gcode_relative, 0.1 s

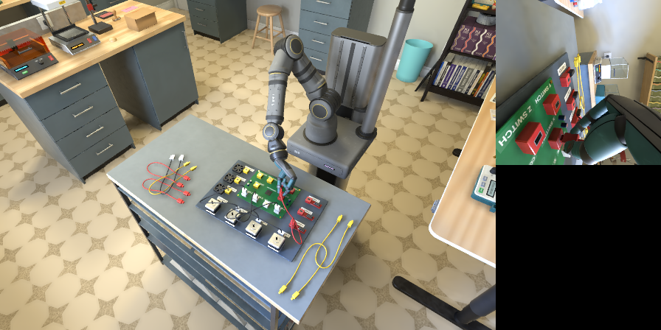R 445 57 906, 63 7 -77, 5 99 14, 2, tips 11 29 104, 13 49 105, 6 37 53. Base. Camera 1011 396 1758, -51 -45 -73, -61 79 -5

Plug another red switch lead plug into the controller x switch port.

G91 G1 X0.0 Y0.0 Z0.0 A0.0 B0.0 C0.0 S0.0
M100 (thumb) 0.7 3.0 -2.5
M100 (index) 1.0 -3.0 -2.5
